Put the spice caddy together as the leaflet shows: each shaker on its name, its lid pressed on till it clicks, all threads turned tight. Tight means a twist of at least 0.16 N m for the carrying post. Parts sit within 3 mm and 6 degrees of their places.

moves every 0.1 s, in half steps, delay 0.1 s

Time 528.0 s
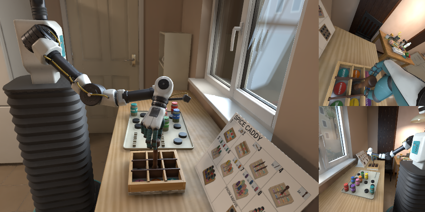C521 R503608422500600501462500407042t515518625i524575625m506575625r490540565l479540558e434573461

Rl500499501
R497496503498490499500
R497496501498458499500
R497496501500422500500
R496496500500402500500
R496496500500394500500
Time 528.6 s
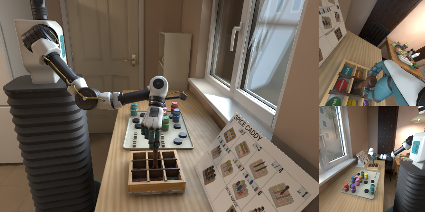C521 R503608422500600500490500401042t515518625i524575625m506575625r490540566l478539559e427578457

R497496501500392500500
R497496501503392499500
R499496504503392499500
R499496504503392499500
R499496504502392501500
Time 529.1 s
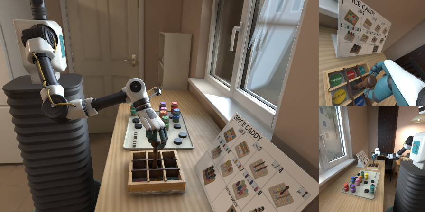C521 R502608422499600499576500435042t515518625i524575625m506575625r490540566l478539559e405579432

R499496502502394501500
R499494502503408499500
R502494501503420497500
R502496501503426499500
R501496498502430501500
